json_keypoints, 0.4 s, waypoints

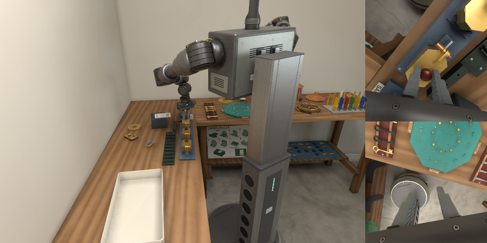R 440 -341 283, 0 0 -100, -1 -100 0, 40. L 528 79 84, 0 0 -100, 2 100 0, 21. Base. Camera -741 802 762, 79 -43 -43, -50 -87 -4
{"right": {"points": [440.2, -341.1, 403.2, 440.6, -311.2, 283.2, 440.2, -371.0, 283.2]}, "left": {"points": [527.6, 78.4, 204.1, 528.2, 99.4, 84.2, 527.4, 58.3, 84.0]}, "base": [0.0, 0.0, 0.000]}

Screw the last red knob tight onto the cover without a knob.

{"right": {"points": [440.2, -340.9, 403.2, 440.6, -311.1, 283.2, 440.1, -370.9, 283.2]}, "left": {"points": [527.8, 78.3, 204.6, 533.1, 96.6, 84.7, 522.9, 61.1, 84.6]}}
